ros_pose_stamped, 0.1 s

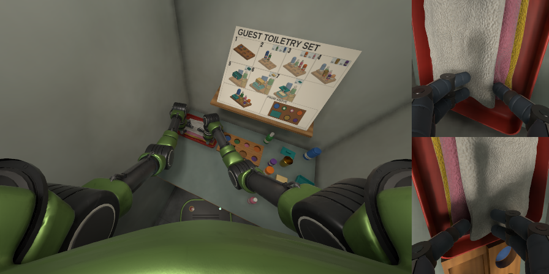R 587 -37 852, 36 -16 -92, 84 -37 39, 26, tips 0 -22 145, 12 21 147, -12 21 147. L 668 144 853, 36 -16 -92, -84 37 -39, 29, tips 0 25 146, 12 -21 146, -12 -21 146. Base. Head 0 60. Camera 102 1 1710, 49 0 -87, 0 -100 0
right_pose: {position: {x: 0.5874, y: -0.0374, z: 0.8518}, orientation: {x: 0.822, y: 0.534, z: 0.109, w: 0.167}}
right_gripper: {position: 0.0263}
right_thumb: {thumb_x: 0.0000, thumb_y: -0.0222, thumb_z: 0.1454}
right_index: {index_x: 0.0115, index_y: 0.0214, index_z: 0.1467}
right_middle: {middle_x: -0.0115, middle_y: 0.0211, middle_z: 0.1466}
left_pose: {position: {x: 0.6681, y: 0.1442, z: 0.8525}, orientation: {x: -0.533, y: 0.822, z: -0.169, w: 0.109}}
left_gripper: {position: 0.0290}
left_thumb: {thumb_x: 0.0000, thumb_y: 0.0248, thumb_z: 0.1457}
left_index: {index_x: 0.0115, index_y: -0.0214, index_z: 0.1465}
left_middle: {middle_x: -0.0115, middle_y: -0.0212, middle_z: 0.1464}
base: {forward: 0.0000, left: 0.0000, turn_left: 0.000}
head: {pan: 0.002, tilt: 1.051}

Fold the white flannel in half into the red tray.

right_pose: {position: {x: 0.5864, y: -0.0371, z: 0.8539}, orientation: {x: 0.822, y: 0.534, z: 0.108, w: 0.167}}
right_gripper: {position: 0.0298}
right_thumb: {thumb_x: 0.0000, thumb_y: -0.0239, thumb_z: 0.1454}
right_index: {index_x: 0.0115, index_y: 0.0230, index_z: 0.1467}
right_middle: {middle_x: -0.0115, middle_y: 0.0228, middle_z: 0.1465}
left_pose: {position: {x: 0.6673, y: 0.1444, z: 0.8534}, orientation: {x: -0.533, y: 0.822, z: -0.169, w: 0.109}}
left_gripper: {position: 0.0328}
left_thumb: {thumb_x: 0.0000, thumb_y: 0.0268, thumb_z: 0.1457}
left_index: {index_x: 0.0115, index_y: -0.0232, index_z: 0.1465}
left_middle: {middle_x: -0.0115, middle_y: -0.0231, middle_z: 0.1464}
head: {pan: 0.004, tilt: 1.051}
